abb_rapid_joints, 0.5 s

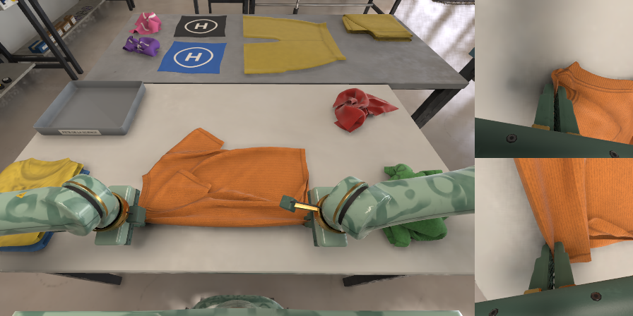R joints 77 50 -105 141 74 -100 38, 326 -176 21, 23 0 -97, 97 0 23, 4. L joints 62 64 -88 142 73 -98 21, 329 238 20, 22 1 -98, 98 1 22, 3. Torso joints 290. Base. Head 0 54. Camera 158 0 516, 59 0 -81, 0 -100 0
T_ROB_R: MoveAbsJ [77.5,49.7,-105.0,141.0,74.0,-100.4,38.4], vmax, fine, tool0;
T_ROB_R: g_MoveTo 3.8;
T_ROB_L: MoveAbsJ [62.1,64.5,-87.9,142.0,72.7,-98.4,21.3], vmax, fine, tool0;
T_ROB_L: g_MoveTo 3.5;
Set_torso [290.1];
Set_base [0.0,0.0,0.0];
Set_head [-0.1,54.0];

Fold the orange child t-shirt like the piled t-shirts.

T_ROB_R: MoveAbsJ [77.2,51.5,-105.0,141.1,73.5,-99.2,36.4], vmax, fine, tool0;
T_ROB_R: g_MoveTo 2.0;
T_ROB_L: MoveAbsJ [62.0,65.3,-87.8,142.0,73.1,-97.8,20.4], vmax, fine, tool0;
T_ROB_L: g_MoveTo 0.4;
